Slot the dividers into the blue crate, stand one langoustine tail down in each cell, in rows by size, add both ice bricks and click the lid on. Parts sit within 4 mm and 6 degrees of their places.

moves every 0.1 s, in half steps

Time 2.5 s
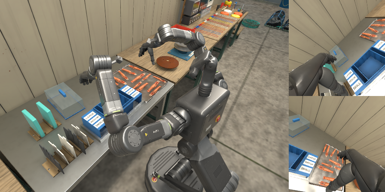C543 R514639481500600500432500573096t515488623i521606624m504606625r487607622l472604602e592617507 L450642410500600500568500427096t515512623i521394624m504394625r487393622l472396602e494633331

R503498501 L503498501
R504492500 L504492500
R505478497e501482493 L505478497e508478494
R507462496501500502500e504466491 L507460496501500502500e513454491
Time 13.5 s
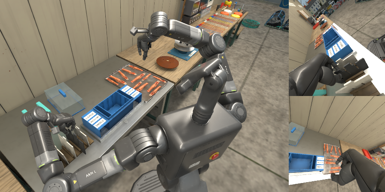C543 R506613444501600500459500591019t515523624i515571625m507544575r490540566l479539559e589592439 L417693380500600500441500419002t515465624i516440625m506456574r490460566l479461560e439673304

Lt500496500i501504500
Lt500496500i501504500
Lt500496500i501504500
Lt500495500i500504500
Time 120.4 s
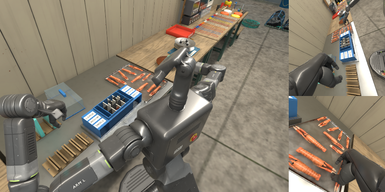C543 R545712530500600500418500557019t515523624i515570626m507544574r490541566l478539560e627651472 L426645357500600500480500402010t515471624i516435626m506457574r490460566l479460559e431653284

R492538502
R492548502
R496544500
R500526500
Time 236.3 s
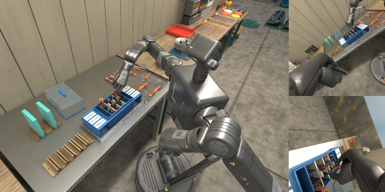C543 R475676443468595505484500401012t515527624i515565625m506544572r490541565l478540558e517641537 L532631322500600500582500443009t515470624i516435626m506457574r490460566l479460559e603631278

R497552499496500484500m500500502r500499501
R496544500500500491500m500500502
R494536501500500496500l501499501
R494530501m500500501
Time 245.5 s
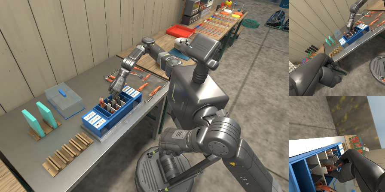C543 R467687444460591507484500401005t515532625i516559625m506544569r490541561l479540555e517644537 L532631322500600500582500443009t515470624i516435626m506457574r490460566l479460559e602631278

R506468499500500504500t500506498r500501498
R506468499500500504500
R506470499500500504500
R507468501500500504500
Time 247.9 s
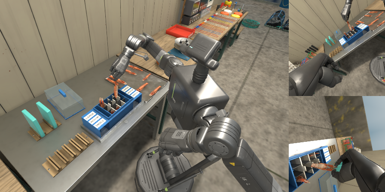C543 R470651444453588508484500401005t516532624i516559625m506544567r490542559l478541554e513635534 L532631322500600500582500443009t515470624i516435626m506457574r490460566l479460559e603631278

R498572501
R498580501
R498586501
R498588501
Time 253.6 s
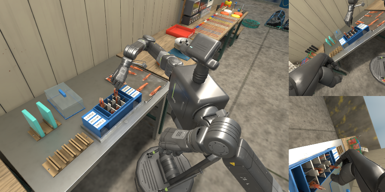C543 R473668444466594506484500401016t514521625i516560626m506544566r490542559l479541554e516640536 L532631322500600500582500443009t515470624i516435626m506457574r490460566l479460559e603631278

R500488500500500496500
hold
hold
R498500501
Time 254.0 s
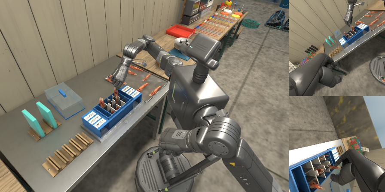C543 R473668444466594506484500401016t514521625i516560626m506544566r490542559l479541554e516639536 L532631322500600500582500443009t515470624i516435626m506457574r490460566l479460559e603631278

hold
hold
R500500500
hold
hold
R498500501
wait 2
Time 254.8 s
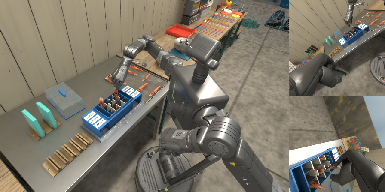C543 R473668444466594506484500401016t514521625i516560626m506544566r490542559l479541554e516639536 L532631322500600500582500443009t515470624i516435626m506457574r490460566l479460559e603631278

R495522503501498506500t501507499i499506499m500499506r500498506l500499504
R492546506502496513500
R490562507501494515500i499505500
R490564507500492518500m500500502l500500502
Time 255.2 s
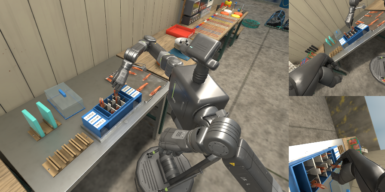C543 R472675445460591506487500401012t515527624i515565625m507543572r491540565l479540557e519641538 L532631322500600500582500443009t515470624i516435626m506457574r490460566l479460559e603631278

R492560506500494513500m500500502r499500501
R497548504502496508500
R496538502r500500501l500499501
R497530499
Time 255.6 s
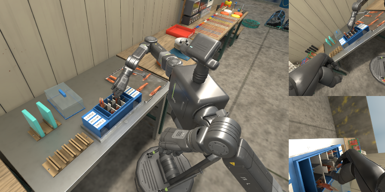C543 R471685445454588505490500401012t515528624i515566626m507543574r490540566l479540559e522643539 L532631322500600500582500443009t515470624i516435626m506457574r490460566l479460559e603631278

R497518499
hold
hold
hold
Rt500504500i500494500
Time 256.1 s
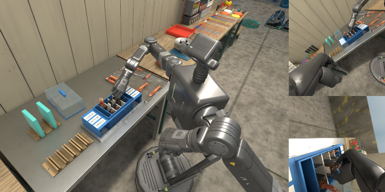C543 R471688445454588505490500401012t515528624i515566626m507543574r490540566l478539559e522643539 L532631322500600500582500443009t515470624i516435626m506457574r490460566l479460559e603631278

hold
Ri501493500
Rt500503500i501493499
Rt499499500i500498499
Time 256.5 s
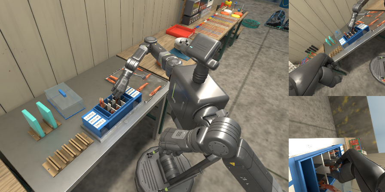C543 R471688445454588505490500401006t515530624i516559626m507543574r490540566l478539559e522643539 L532631322500600500582500443009t515470624i516435626m506457574r490460566l479460559e603631278

Rt500502499i500497499m500500499r500500499
Rt500503499m500500498r500500498l501500498
Rt501504499m500500497r500500497
hold
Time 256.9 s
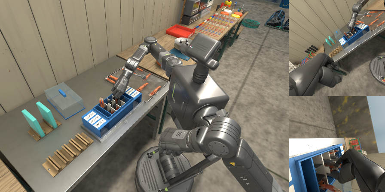C543 R471688445454588505490500401006t515530624i516559626m507543572r490540564l479539558e522643539 L532631322500600500582500443009t515470624i516435626m506457574r490460566l479460559e603631278

Rr500501498l500501499
Ri500497499m500500499
Rt501505499i501495499
Rt501506499m500500498r500501498l500500499
R498498501i501495499m500500497l500500498
R498488501r500500497
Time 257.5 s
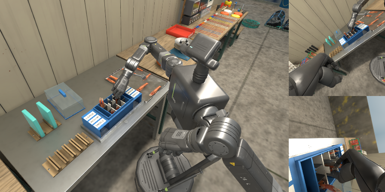C543 R471688445454588505490500401005t516531624i516559626m507544569r490541561l479540555e522643539 L532631322500600500582500443009t515470624i516435626m506457574r490460566l479460559e603631278

R499476498m500500498r499500498l500501498
R498470496498500501500i500494498m500500498
R498468496
R499468498
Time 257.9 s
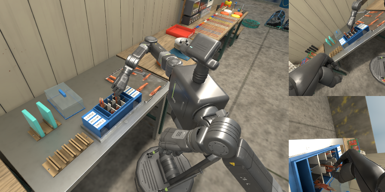C543 R471682445453588504490499401005t516531624i516558626m507544567r490541560l478541554e522643539 L532631322500600500582500443009t515470624i516435626m506457574r490460566l479460559e603631278

R499466498
R498458496
R498444496
R499430498
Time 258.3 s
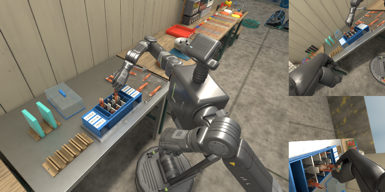C543 R471672444453588504490499401005t516531624i516558626m507544567r490541560l478541554e520641538 L532631322500600500582500443009t515470624i516435626m506457574r490460566l479460559e603631278

R497418499
R497412499
R497416499e478476487 Le500502500
R500430500
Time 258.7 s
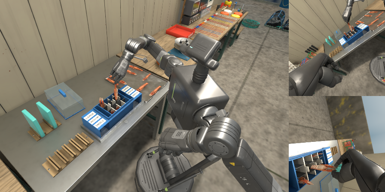C543 R471655444453588504490499401005t516531624i516558626m507544567r490541560l478541554e516638536 L532631322500600500582500443009t515470624i516435626m506457574r490460566l479460559e603631278

R498444501
R497470499
R497490499
hold
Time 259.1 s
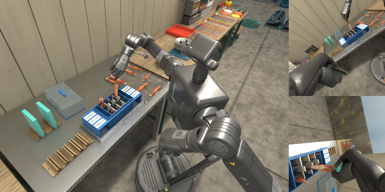C543 R471650444453588504490499401005t516531624i516558626m507544567r490541560l478541554e514636535 L532631322500600500582500443009t515470624i516435626m506457574r490460566l479460559e602631278

R498500501
hold
R497512499
R497536499
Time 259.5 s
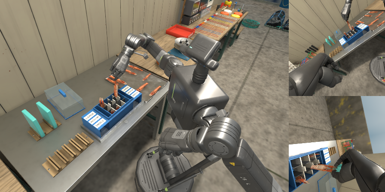C543 R471652444453588504490499401005t516531624i516558626m507544567r490541560l478541554e514636535 L532631322500600500582500443009t515470624i516435626m506457574r490460566l479460559e602631278

R497560499
R497576499
R498584501
R500588500
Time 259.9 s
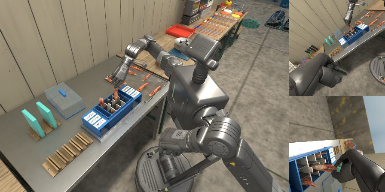C543 R470668444453588504490500401005t516531624i516558626m507544567r490541560l478541554e517640537 L532631322500600500582500443009t515470624i516435626m506457574r490460566l479460559e602631278

R500588500
R498584501
R498574501
R500558500
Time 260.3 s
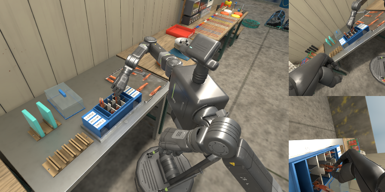C543 R471684444453588504490499401005t516531624i516558626m507544567r490541560l478541554e520643539 L532631322500600500582500443009t515470624i516435626m506457574r490460566l479460559e602631278

R500538500
hold
R497502499
R497498499
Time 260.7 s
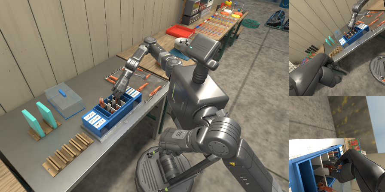C543 R471687444453588504490499401005t516531624i516558626m507544567r490541560l478541554e521644539 L532631322500600500582500443009t515470624i516435626m506457574r490460566l479460559e602631278

hold
hold
R497500499499500498500
hold
R499504498
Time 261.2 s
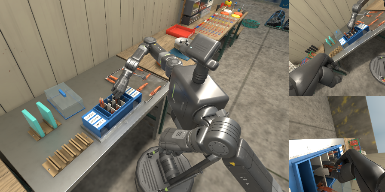C543 R471687444454589504490499401005t516531624i516558626m507544567r490541560l478541554e520644539 L532631322500600500582500443009t515470624i516435626m506457574r490460566l479460559e602631278

hold
R498504501
R498500501
hold
hold
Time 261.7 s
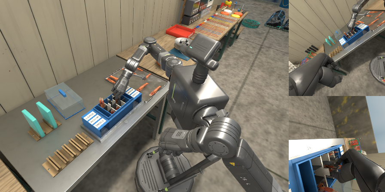C543 R471688444454589504490499401005t516531624i516558626m507544567r490541560l478541554e520644539 L532631322500600500582500443009t515470624i516435626m506457574r490460566l479460559e602631278

hold
hold
R497502499
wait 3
R498500501t500496500i501500500l501500500
Rt500495500i501500500
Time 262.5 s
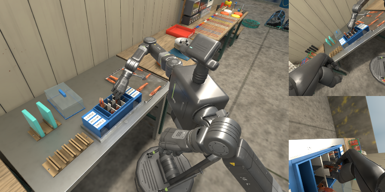C543 R471688444454589504490499401007t515529624i516559626m507544567r490541560l478541554e520644539 L532631322500600500582500443009t515470624i516435626m506457574r490460566l479460559e602631278

Rt501494501i500499500
Rt501494501i499500500
Rt499495500
hold
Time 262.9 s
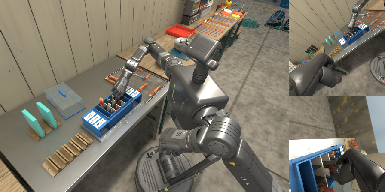C543 R471688444454589504490499401013t516523625i516558626m507544566r490541560l479541554e520644539 L532631322500600500582500443009t515470624i516435626m506457574r490460566l479460559e602631278

Rt498497500
Rt499497500
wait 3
R499500498
R498500496
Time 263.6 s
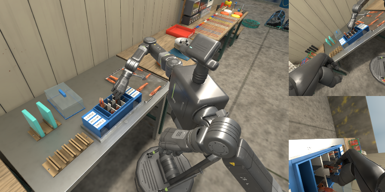C543 R471688444454589504490499401017t514519625i516558626m507544566r490541560l479541554e520644539 L532631322500600500582500443009t515470624i516435626m506457574r490460566l479460559e602631278

R497500495
R497498495
R497498495
R497498495
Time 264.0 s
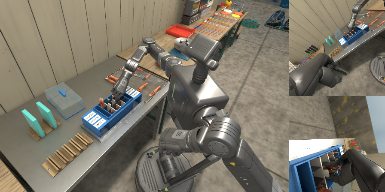C543 R470688443454589504490499401017t514519625i516558626m507544566r490541560l479541554e519644538 L532631322500600500582500443009t515470624i516435626m506457574r490460566l479460559e602631278

R498500496
R499498498
R499494498
R500474500
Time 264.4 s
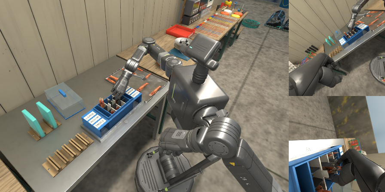C543 R470687442454589504490499401017t514519625i516558626m507544566r490541560l479541554e518644538 L532631322500600500582500443009t515470624i516435626m506457574r490460566l479460559e602631278

R503452501
R509430504502500499500
R513420507
R513426507e498480501
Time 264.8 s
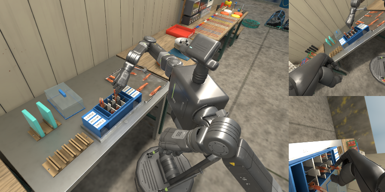C543 R473673443454589504490500401017t514519625i516558626m507544566r490541560l479541554e518642538 L532631322500600500582500443009t515470624i516435626m506457574r490460566l479460559e602631278

R509444504e499484498
R505468502e496490500
R501490502502500499500e497496499
hold
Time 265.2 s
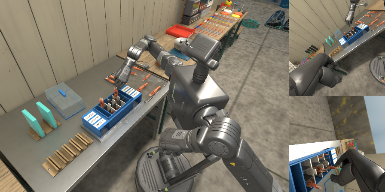C543 R474668444454589505490501401017t514519625i516558626m507544566r490541560l479541554e518640538 L532631322500600500582500443009t515470624i516435626m506457574r490460566l479460559e603631278

hold
R497500499
R493508499499500498500t501508500i499507500m499500505r500499505l501498505
R487526502498500496500
R481542503499498494500l500499504
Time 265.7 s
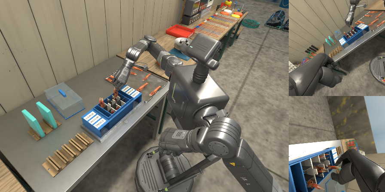C543 R473671444456590505490500401013t515526625i515564626m506544571r490540564l479539558e518640538 L532631322500600500582500443009t515470624i516435626m506457574r490460566l479460559e603631278

R479554502498498492500m500500502r500500502l500500502
R479554502497498490500m500500502r500500502
R481546503m500500502
R485538501500500496500m500500502
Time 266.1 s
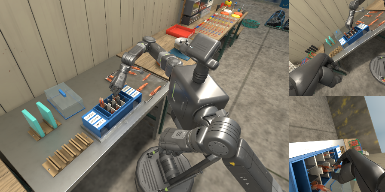C543 R469681444460592503491499400012t515527625i515565626m506544573r490540566l479539560e518642538 L532631322500600500582500443009t515470624i516435626m506457574r490460566l479460559e603631278

R489532501
R489530501
R491526500
R493520499
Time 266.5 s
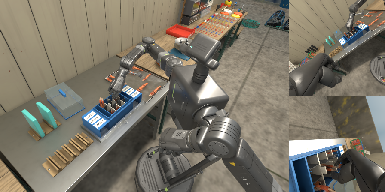C543 R467687444461592503491500400012t515527625i515566626m506543574r490540566l479539560e517644537 L532631322500600500582500443009t515470624i516435626m506457574r490460566l479460559e603631278

R496510500
hold
hold
Rt500504500i501496500
Rt500506500i501493500
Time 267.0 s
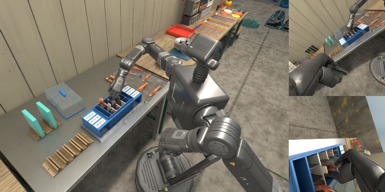C543 R467688444461592503491500400011t515528625i515565626m506543574r490540566l479539560e517644537 L532631322500600500582500443009t515470624i516435626m506457574r490460566l479460559e603631278

Rt500506500
Rt500506500i500493500
Rt500503499i500496499
Rt501504498i501496498m500500498r500500498l500500498
